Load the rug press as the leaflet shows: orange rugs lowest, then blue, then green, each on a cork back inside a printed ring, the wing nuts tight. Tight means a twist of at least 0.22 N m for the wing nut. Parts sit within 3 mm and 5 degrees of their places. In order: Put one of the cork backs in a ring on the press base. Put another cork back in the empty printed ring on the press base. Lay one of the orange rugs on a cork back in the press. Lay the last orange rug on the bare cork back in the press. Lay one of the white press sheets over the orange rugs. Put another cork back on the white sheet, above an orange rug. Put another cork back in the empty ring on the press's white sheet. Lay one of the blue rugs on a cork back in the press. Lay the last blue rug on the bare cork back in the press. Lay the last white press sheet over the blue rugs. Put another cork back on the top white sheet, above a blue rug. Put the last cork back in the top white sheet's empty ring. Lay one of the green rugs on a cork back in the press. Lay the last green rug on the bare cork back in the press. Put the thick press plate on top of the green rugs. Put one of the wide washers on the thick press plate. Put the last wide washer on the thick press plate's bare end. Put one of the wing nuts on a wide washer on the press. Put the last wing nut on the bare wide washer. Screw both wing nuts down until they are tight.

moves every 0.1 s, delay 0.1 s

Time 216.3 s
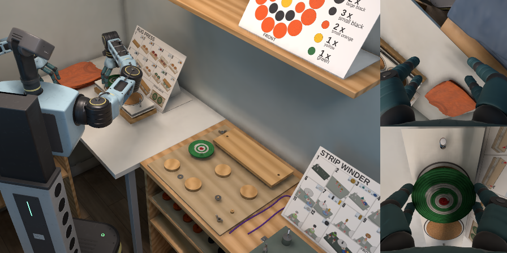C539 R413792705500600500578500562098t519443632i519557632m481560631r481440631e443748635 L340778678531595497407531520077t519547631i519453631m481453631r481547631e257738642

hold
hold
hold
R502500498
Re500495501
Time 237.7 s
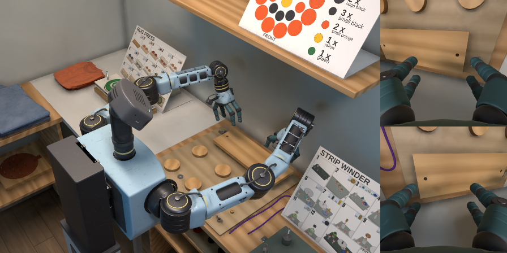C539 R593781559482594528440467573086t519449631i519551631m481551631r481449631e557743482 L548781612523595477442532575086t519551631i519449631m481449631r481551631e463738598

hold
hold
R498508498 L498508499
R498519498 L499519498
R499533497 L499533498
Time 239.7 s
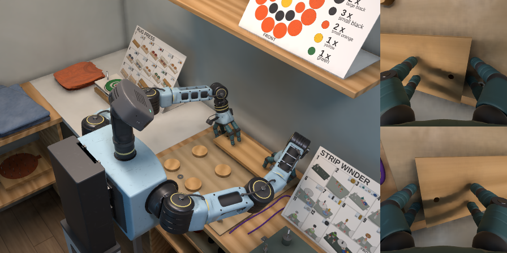C539 R593807557482594528440467573086t519449631i519551631m481551631r481449631e557756481 L549807611523594476442533575086t518551631i519449631m481449631r481551631e464750597

R490500509 L506500490
R491500509t500502500 L506500490t500499500
R494499505 L504499493
R496491502r500504501 L502491495t500498500i500501500m500502500
R497483501t500505501 L501482496500500499500i500502500r500495501
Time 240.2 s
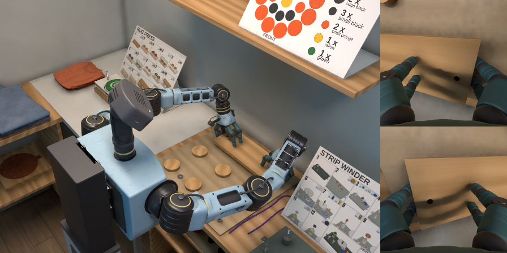C539 R592807560483595527440468574090t519445630i519551631m481551631r481444630e556756482 L550807609522595476442532575090t519555630i519449631m481449631r481556630e465749596

R497475501t500506501r500507502 L500475497
R496473500t500507501r500508502 L499474496t500496501
R496480500t500508501r500509502 L499480496
hold
Rt500508501r500510501
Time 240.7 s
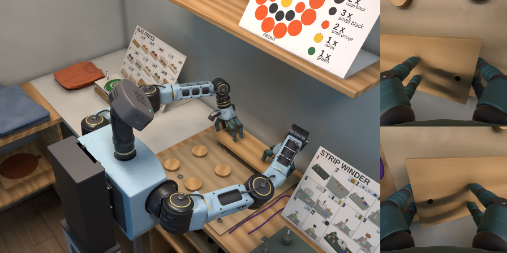C539 R592799560483595528440468573088t519447630i519551631m481551631r481446631e557753481 L550799609523595477442532575089t519556630i519451631m481451631r481557630e464746597

Rt500508501
Rr500510501
R495495501t500506501i500498500m500498500r500506501 L499495497t500494501i500502500m500503500r500491501
R493486502t500506501i500492501m500492501r500508501 L497486497t500492502i500505501m500506501r500488502
R490474502i500491501m500492501r500509501 L495475498t500491502i500506501r500487502
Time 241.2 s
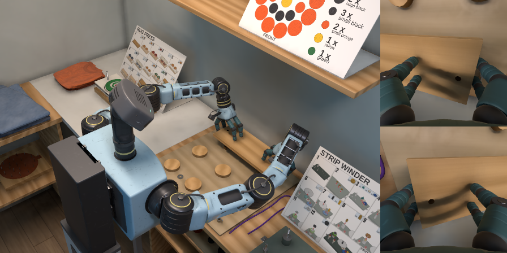C539 R592798560482595527440468573085t519448631i519549631m481549631r481447631e557753481 L550798609522595477442532575088t519556630i519452631m481453631r481557630e464745597

R487464503m500493501r500509501e502483502 L492464498
R485458503 L490458499
R481456503501501500500 L488457500500501499500t500493501
R476459503501503500500 L486460502500504499500
R467471502501507500500 L484471506500507499500
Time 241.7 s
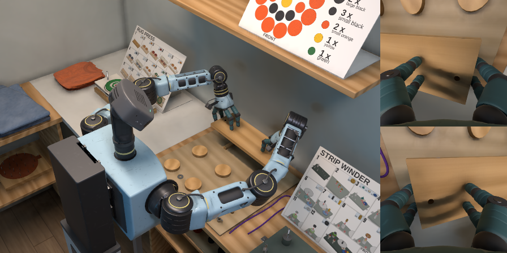C539 R586782560484595528441468574079t519447631i519542632m481543632r481447631e559747479 L545782611523595477443532576082t519555631i519457632m481456632r481555631e459739601

R460483501501510500500 L483483509500511498500
R457493500501511499500 L483493510500512498500
R461496500502510500500 L485497508500511498500
R472498500 L490498504500508499500
R484497500501503501500
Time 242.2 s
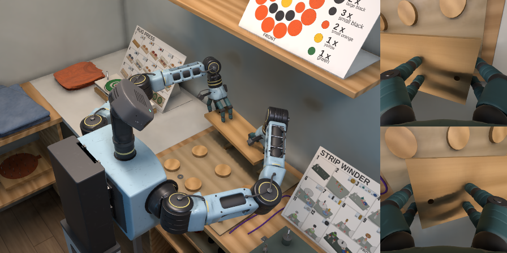C539 R572779560490595531452468582079t519447631i519542632m481543632r481447631e561750472 L539779616521594474455533583082t519555631i519457632m481456632r481555631e456737603

hold
hold
hold
hold
B498506505
B494515515
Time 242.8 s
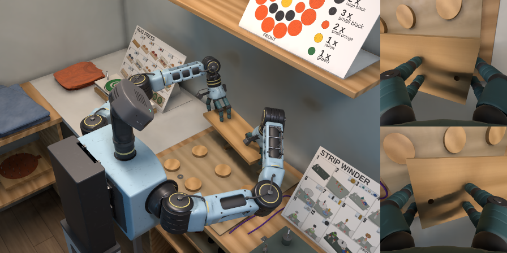C539 R571779560489595531453468582079t519447631i519542632m481543632r481447631e561750472 L538779616520594474456532584081t519554631i519457632m481456632r481555631e455737603

B489526526
B485536537
R492497504 B480545545
B477552553
B474557558
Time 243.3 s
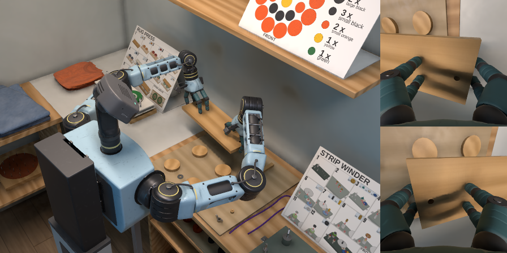C539 R544779584485595529443468576079t519447631i519542632m481543632r481447631e542750498 L505779635523594477446532578081t519554631i519457632m481456632r481555631e418737613

B473560562
B472561563
B472561562
B473559560
B476554556
